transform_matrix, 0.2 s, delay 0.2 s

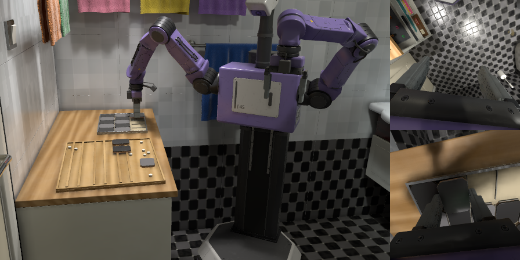R 54 -617 37, 0 0 -100, 83 56 0, 52. L 486 172 318, 0 0 -100, 0 100 0, 94. Base. Camera 1651 366 597, -87 -36 -33, -39 92 3
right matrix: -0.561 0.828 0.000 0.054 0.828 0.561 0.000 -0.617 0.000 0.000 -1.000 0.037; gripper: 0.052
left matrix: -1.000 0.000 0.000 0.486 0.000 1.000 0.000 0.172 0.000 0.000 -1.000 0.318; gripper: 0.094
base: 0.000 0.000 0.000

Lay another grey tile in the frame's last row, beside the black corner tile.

right matrix: -0.553 0.833 0.000 0.054 0.833 0.553 0.000 -0.617 0.000 0.000 -1.000 0.033; gripper: 0.044
left matrix: -1.000 0.000 0.001 0.486 0.000 1.000 0.000 0.172 -0.001 0.000 -1.000 0.317
